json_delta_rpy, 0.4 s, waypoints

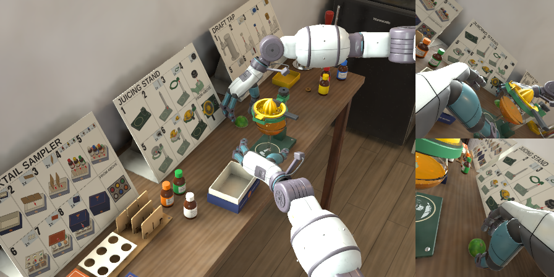R 811 -355 49, 1 0 -100, 71 70 1, 57, tips 21 19 153, 34 97 154, 9 97 154. L 666 -95 124, 7 -95 -29, -100 -8 1, 106, tips 21 6 153, 33 -121 154, 9 -121 154. Base. Camera 423 1129 1163, 26 -74 -63, -95 -33 0

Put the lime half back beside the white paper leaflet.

{"right": {"position": {"x": -22.1, "y": 0.2, "z": 94.4}, "rotation": {"roll": 0.3, "pitch": -15.0, "yaw": 1.4}, "grip": 0.67, "thumb": {"thumb_x": -0.1, "thumb_y": -12.8, "thumb_z": 0.0}, "index": {"index_x": 0.0, "index_y": 12.1, "index_z": 0.0}, "middle": {"middle_x": 0.0, "middle_y": 12.1, "middle_z": 0.0}}, "left": {"position": {"x": -5.5, "y": 59.8, "z": 37.9}, "rotation": {"roll": -0.1, "pitch": -0.1, "yaw": -0.1}, "grip": 1.00, "thumb": {"thumb_x": 1.0, "thumb_y": 8.3, "thumb_z": -1.0}, "index": {"index_x": 0.0, "index_y": -4.6, "index_z": 1.0}, "middle": {"middle_x": 0.0, "middle_y": -8.3, "middle_z": 0.0}}, "base": {"forward": -0.1, "left": 0.0, "turn_left": 0.0}}
